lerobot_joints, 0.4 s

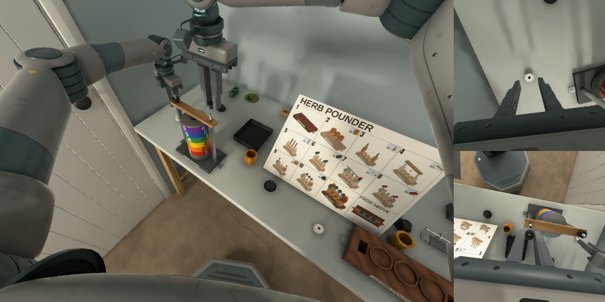R joints 111 1 -97 86 -69 85 -70, 552 113 294, 0 0 -100, 47 88 0, 21. L joints 89 33 -102 57 -84 78 -15, 770 342 81, 0 0 -100, -62 -78 0, 43. Torso joints 707. Base. Head 8 52. Camera 131 12 624, 61 9 -79, 14 -99 0
{"right_j1.pos": 111.1, "right_j2.pos": 1.4, "right_j3.pos": -97.3, "right_j4.pos": 86.2, "right_j5.pos": -68.6, "right_j6.pos": 85.0, "right_j7.pos": -69.7, "right_grip.pos": 16, "left_j1.pos": 88.6, "left_j2.pos": 32.5, "left_j3.pos": -102.1, "left_j4.pos": 56.6, "left_j5.pos": -84.2, "left_j6.pos": 78.4, "left_j7.pos": -14.6, "left_grip.pos": 34, "t1.pos": 706.6, "forward.pos": 0.0, "left.pos": 0.0, "turn_left.pos": 0.0, "pan.pos": 8.1, "tilt.pos": 52.0}

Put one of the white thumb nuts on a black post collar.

{"right_j1.pos": 110.2, "right_j2.pos": 1.0, "right_j3.pos": -97.8, "right_j4.pos": 88.2, "right_j5.pos": -69.6, "right_j6.pos": 83.5, "right_j7.pos": -67.5, "right_grip.pos": 13, "left_j1.pos": 83.6, "left_j2.pos": 31.2, "left_j3.pos": -102.3, "left_j4.pos": 53.4, "left_j5.pos": -85.4, "left_j6.pos": 73.9, "left_j7.pos": -16.0, "left_grip.pos": 34, "t1.pos": 706.7, "forward.pos": -0.2, "left.pos": 0.0, "turn_left.pos": 0.0, "pan.pos": 8.1, "tilt.pos": 52.0}
